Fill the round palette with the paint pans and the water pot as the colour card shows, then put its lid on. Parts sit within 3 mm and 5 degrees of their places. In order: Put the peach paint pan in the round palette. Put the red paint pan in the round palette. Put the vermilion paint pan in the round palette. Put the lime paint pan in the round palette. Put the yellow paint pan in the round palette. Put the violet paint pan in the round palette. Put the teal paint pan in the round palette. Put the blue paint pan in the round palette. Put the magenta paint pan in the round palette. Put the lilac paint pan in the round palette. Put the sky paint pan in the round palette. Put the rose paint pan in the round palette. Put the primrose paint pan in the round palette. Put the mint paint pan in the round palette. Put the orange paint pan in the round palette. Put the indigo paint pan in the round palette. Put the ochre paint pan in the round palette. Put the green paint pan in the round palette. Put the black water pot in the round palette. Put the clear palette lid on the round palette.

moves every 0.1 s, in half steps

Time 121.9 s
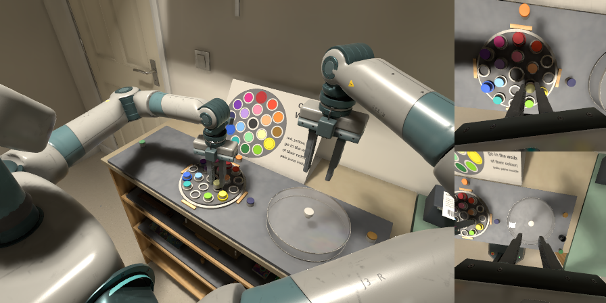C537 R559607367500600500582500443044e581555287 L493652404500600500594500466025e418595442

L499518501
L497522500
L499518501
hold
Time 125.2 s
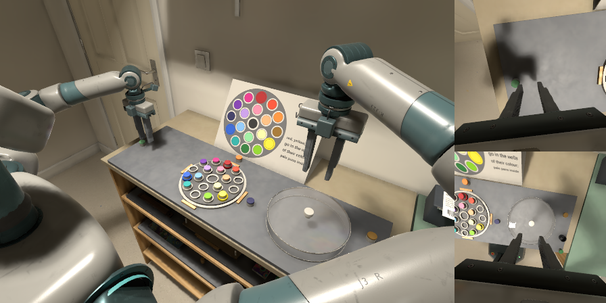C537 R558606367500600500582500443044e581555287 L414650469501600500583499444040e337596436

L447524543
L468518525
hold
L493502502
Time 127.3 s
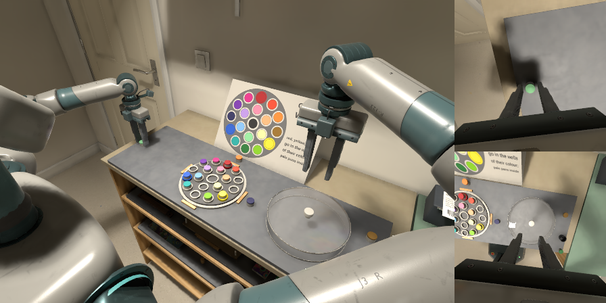C537 R558606367500600500582500443044e581555287 L408659475500600500582500443040e333599434

L500498497500500500460
hold
hold
hold
L500488500
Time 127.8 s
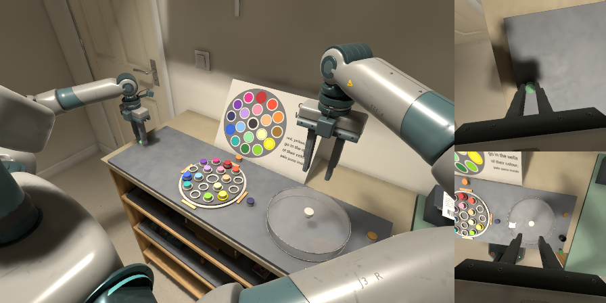C537 R558606367500600500582500443044e581555287 L408659475500600500582500443025e333599434

L500470500
L508448491e509480506
L522436474
L546436453
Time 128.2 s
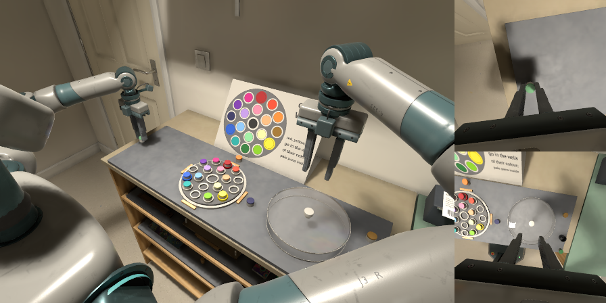C537 R558606367500600500582499443044e581555287 L410651473500600500582500443025e334597435

L568446432
L585462418
L593480409
L597490405e570496531
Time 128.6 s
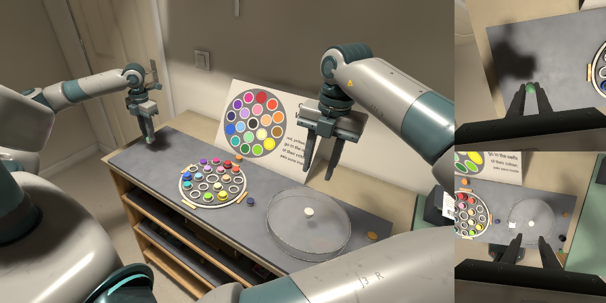C537 R558607367500600500582499443044e581555287 L423646460500600501582501443025e341595438

L599496401e578496531
L599496401e584496528
L600498402e594500530
L600498402e598498525
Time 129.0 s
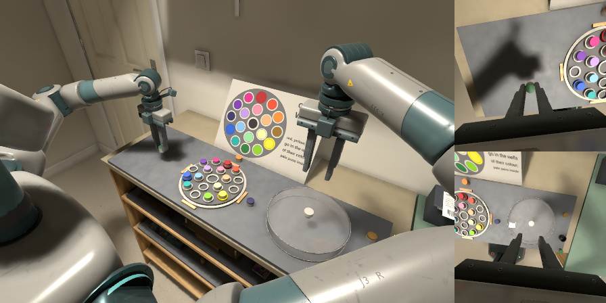C537 R558606367500600500582499443044e581555287 L440645444500600501582501443025e355594443

L600500402
L597498402
L597498402
L599498404
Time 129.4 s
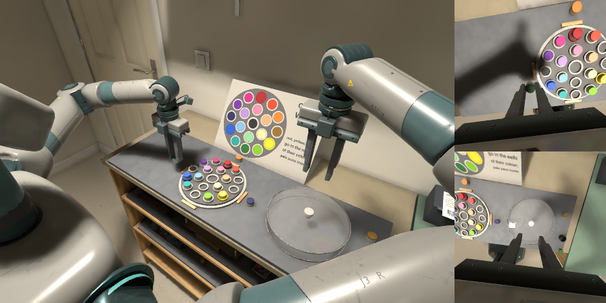C537 R558607367500600500582500443044e581555287 L456646428499600500582501443025e373594446

L599498404
L596498406e624492498
L590500409
L579504421
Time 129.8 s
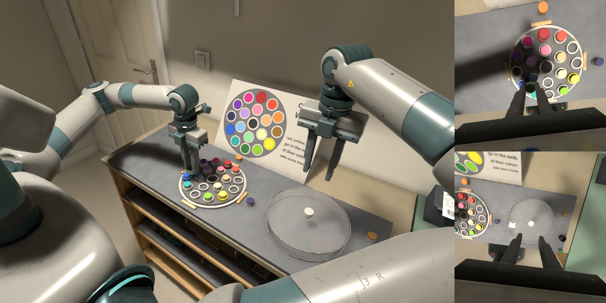C537 R559607367500600500582500443044e581555287 L473646413499600500582501443025e394592447

L564514434
L544522454
L529526470
L514524483
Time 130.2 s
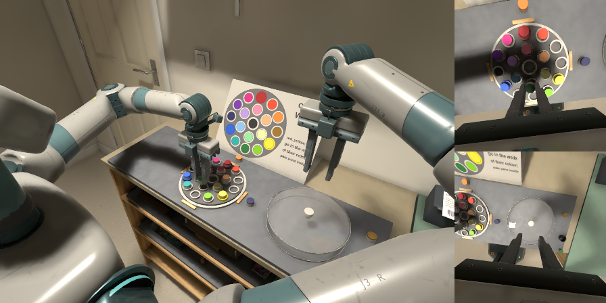C537 R559607367500600500582500443044e581555287 L481649405500600500582501443025e406594445

L506518491
L500512497
hold
hold
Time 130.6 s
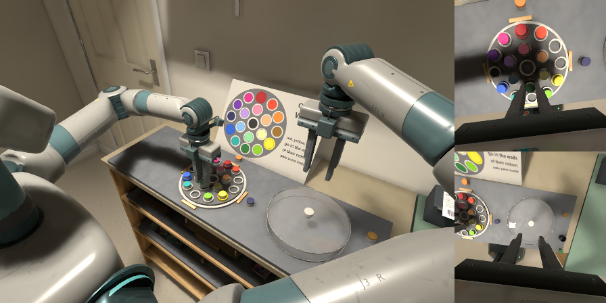C537 R559607367500600500582500443044e581555287 L481652405500600500582500443025e407596445

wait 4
L494498500
hold
hold
hold
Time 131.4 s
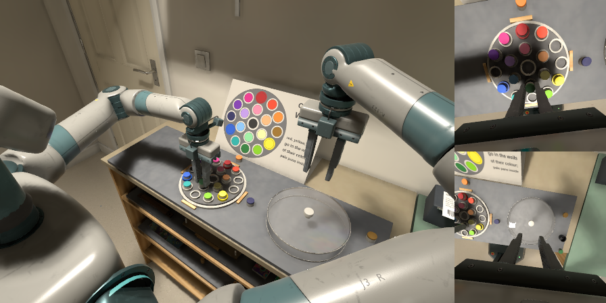C537 R559607367500600500582500443044e581555287 L481652405500600500582500443025e407596445

hold
L499510499
L500518500
L499522499
L499518499
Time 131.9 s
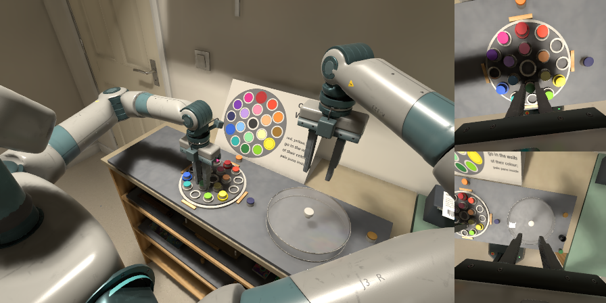C537 R559607367500600500582500443044e581555287 L481654405500600500582500443025e407597445

hold
hold
hold
L499500499500500500510
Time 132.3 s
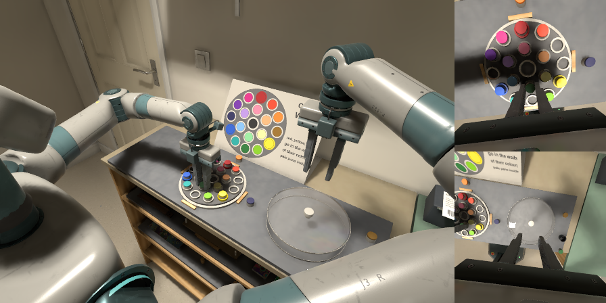C537 R559607367500600500582500443044e581555287 L481655405500600500582500443025e407598445

hold
L499500499
hold
R493502507500500500496 L499488499
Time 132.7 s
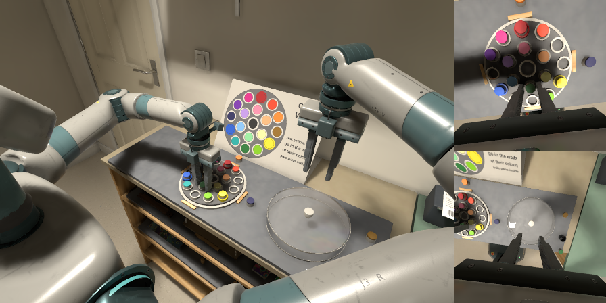C537 R559607367500600500582500443044e581555287 L481655405500600500582500443035e407598445

R483508523 L499470499
R470518546 L489450506
R457526567 L472436517
R448534586 L447434535500500500509
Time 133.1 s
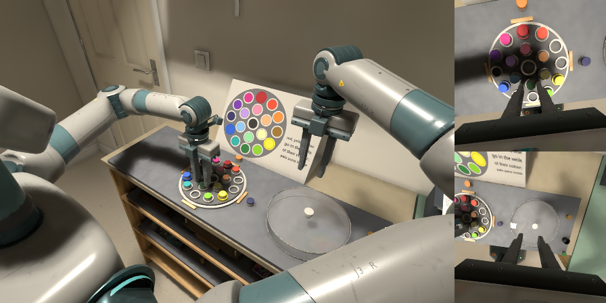C537 R555609373500600499582500443040e580556293 L480649406500600500582500443035e405594445

R441538596 L423436551
R438540601e466506607 L408436561e391450509
R435542602e461508607 L402432564e383438503
R437542600e457510605 L403426562e384438499
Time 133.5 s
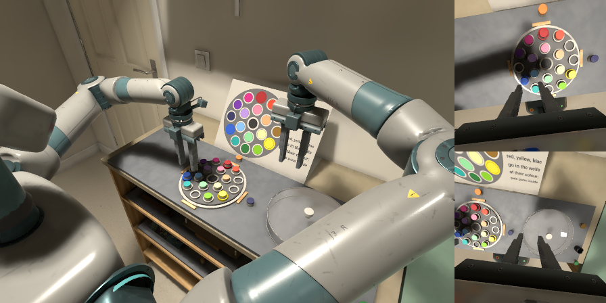C537 R546616390500600499582499443040e574556311 L467638415501600500582500443044e389586447

R438542599e452516604 L405424561
R439544600 L402436564e389464488
R439552600 L399458570e384470482
R439558600 L395482571e381488479
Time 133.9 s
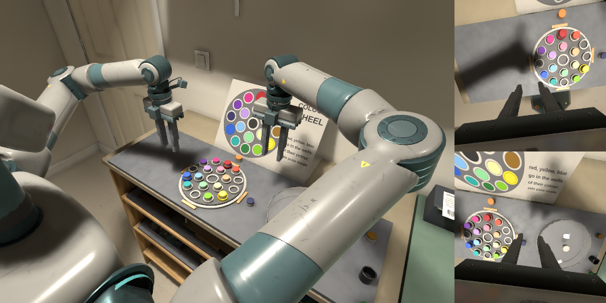C537 R536624407500600499582499443040e566559328 L451628426501600500582500443044e370579445

R439566600 L392494571e386504476
R439568600503500500500 L392498571e392514474
R439572600 L391498573
R439572600 L391498573
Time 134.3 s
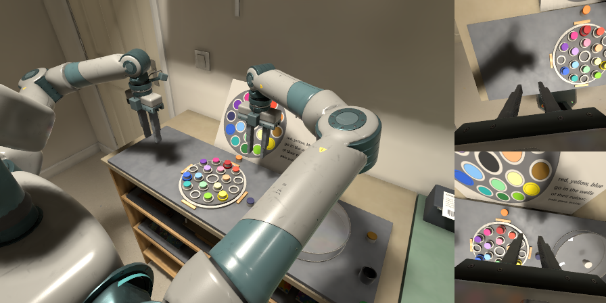C537 R525635424500600499582499443040e555566344 L433627439501600500582499443044e350580440

R442572600 L392498571
R445570594 L399504567
R450566583 L409514560
R462556566 L427522546
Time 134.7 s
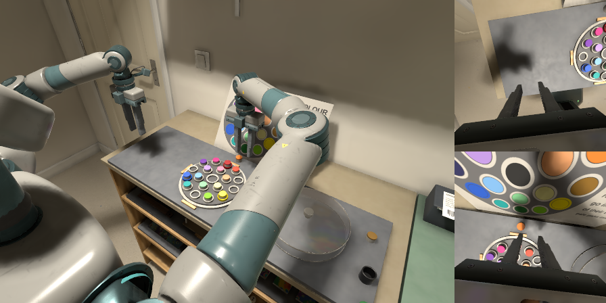C537 R517646439500600499582499443040e541575359 L417628450501600500582499443044e335584435

R474544547 L448522533
R485530527 L471516519
L486508509
hold
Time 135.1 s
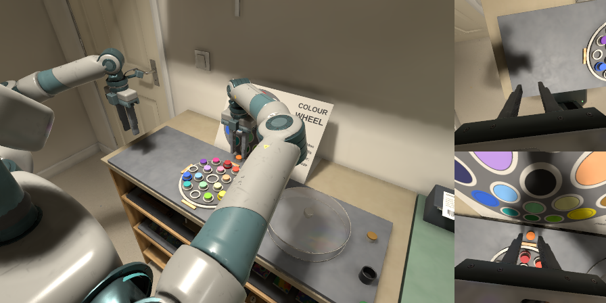C537 R512654447500600499582500443040e534580364 L408632456500600500582500442044e330587432

hold
hold
hold
hold
L503496494
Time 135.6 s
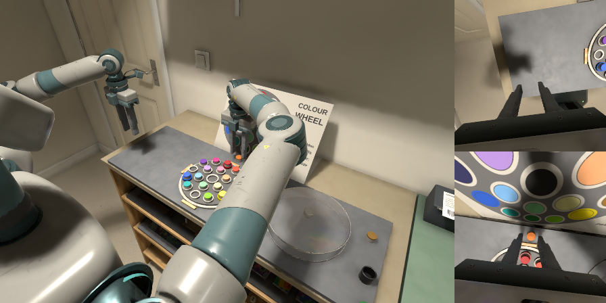C537 R512654447500600500582500443040e534580364 L408632456500600500582500443044e330587432

hold
R501498496 L504496496
hold
hold
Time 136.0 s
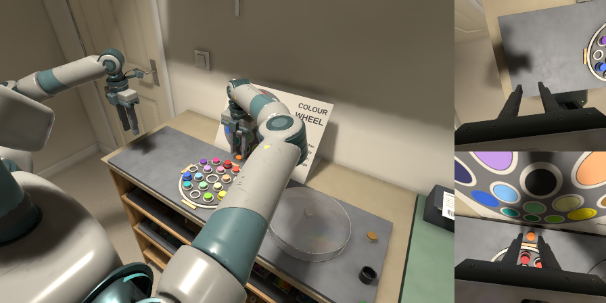C537 R512654447500600500582500443040e534580364 L409632456500600500582500443044e330587432

hold
hold
R501516499
R503532497
R503534497
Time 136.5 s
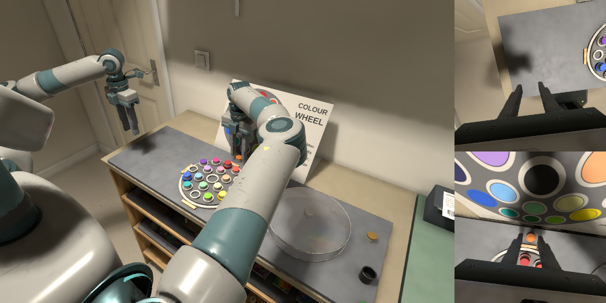C537 R512656447500600500582500443040e534582364 L409632456500600500582500443044e330587432

R503522497
hold
hold
hold
R500498497500500500460
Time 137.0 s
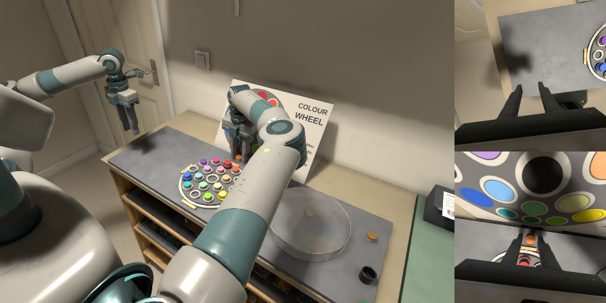C537 R513659447500600500582500443040e534583364 L409632456500600500582500443044e330587432

hold
hold
hold
R500488497
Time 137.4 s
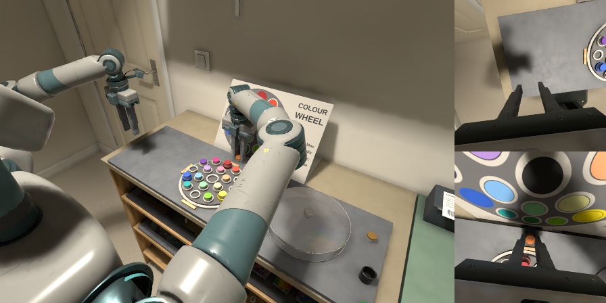C537 R513659447500600500582500443025e534583365 L409632456500600500582500443044e330587432

R500468497
R498448484501504501500
R498436462501510501500
R499438429500516500500
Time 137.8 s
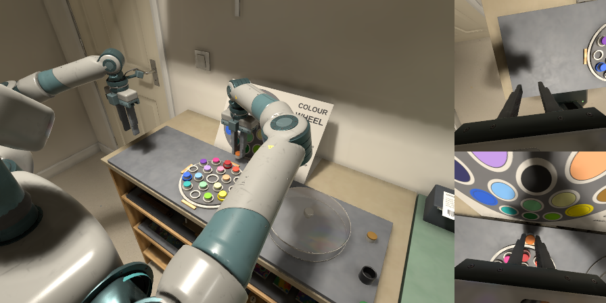C537 R512651444500600500580500440025e536579363 L409632456500600500582500443044e330587432

R498446398500520500500e575446439
R498462378499522501500e582450429
R498480370499524501500e581458425
R497498380497522503500
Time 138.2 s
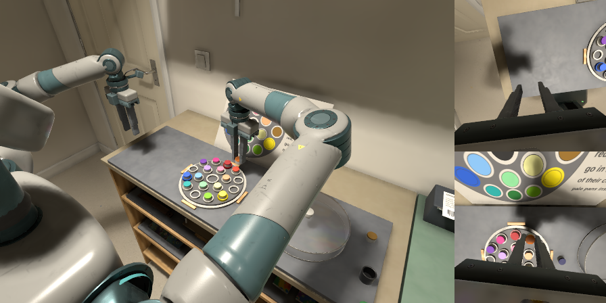C537 R512646428501600501573500432025e550570351 L409632456500600500582500443044e330586432

R497514400497522503500 L500498497
R497522425497518503500
R498526451497512500500
R498524470
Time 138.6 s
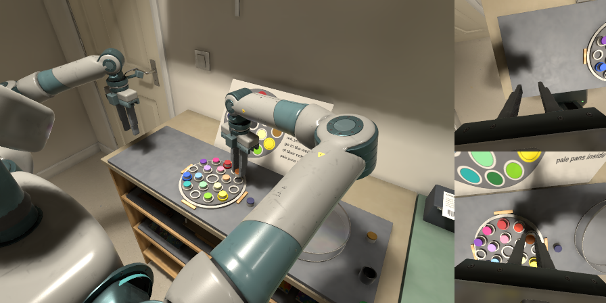C537 R511649414500600500565500424025e557569343 L409632456500600500582500443044e330587432

R498520484
R501512493500502500500
hold
hold
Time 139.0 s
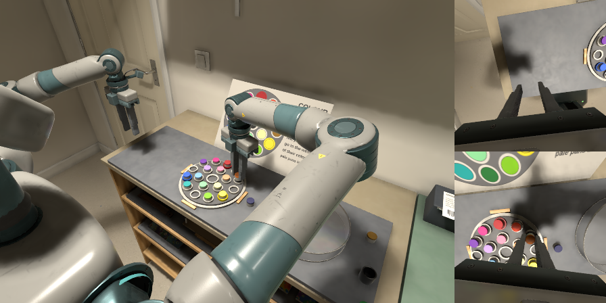C537 R511651413500600500564500423025e558570343 L409632456500600500582500443044e330587432

hold
hold
R499510499
R499520499
R500522497
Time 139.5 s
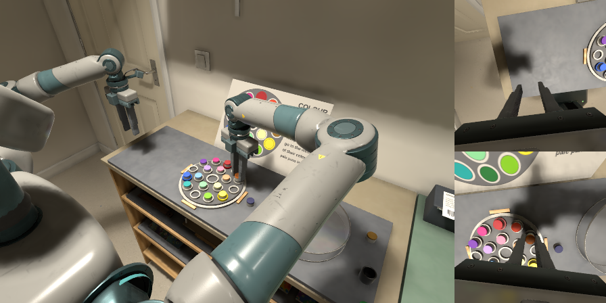C537 R511652413500600500564500423025e558571343 L409632456500600500582500443044e330587432

R501516499
R501508496
hold
hold
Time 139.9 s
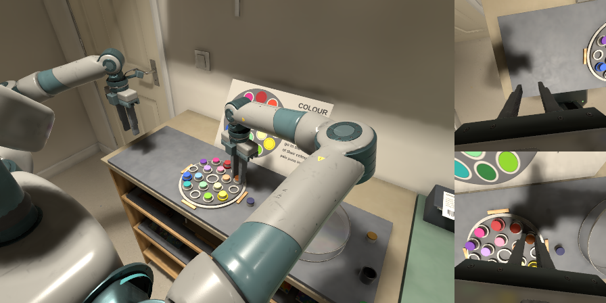C537 R511655413500600500564500423025e558572343 L409632456500600500582500443044e330587432

R500500497
hold
hold
R500500497500500500510
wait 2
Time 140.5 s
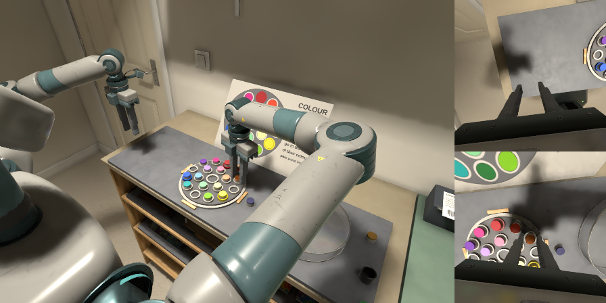C537 R511655413500600500564500423035e558572343 L409632456500600500582500443044e330587432

hold
R500488497
R500470497
R505456489501496501500
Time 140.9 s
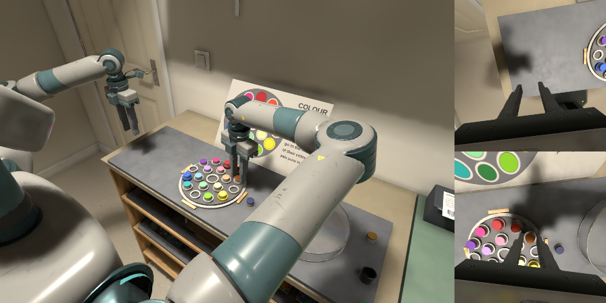C537 R511653413500600500564500423035e558572343 L409632456500600500582500443044e330587432

R512456470501486501500
R522472443500478500505
R533492417500472500500e547490440
R537508405500470500500
